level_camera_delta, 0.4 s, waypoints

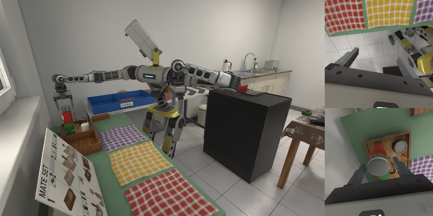R -698 393 1062, 0 100 0, 85 0 52, 78. L 72 286 776, 0 100 -1, -21 1 98, 110. Base. Camera 592, 0 35 94, 100 1 0

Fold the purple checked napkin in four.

R500495500500500500500 L496503499500499500500
